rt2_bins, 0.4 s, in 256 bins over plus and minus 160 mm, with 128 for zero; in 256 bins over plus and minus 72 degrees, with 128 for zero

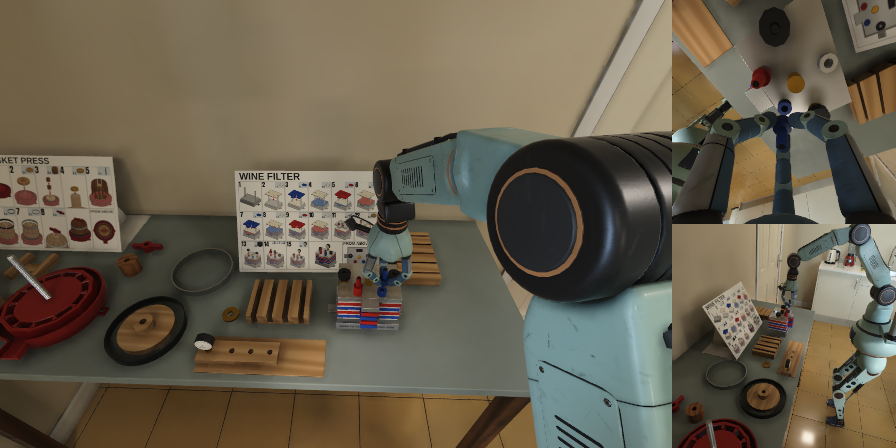R 520 116 1032, -1 0 -100, 49 -87 0, 16, tips 0 -17 146, 12 7 147, -15 8 146. Base. Head 1 40. Camera 55 212 1567, 77 2 -64, 3 -100 0

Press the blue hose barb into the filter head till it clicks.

0 129 128 126 128 128 128 253 128 137 121 116 121 118 139 121 118 128 128 128 128 128
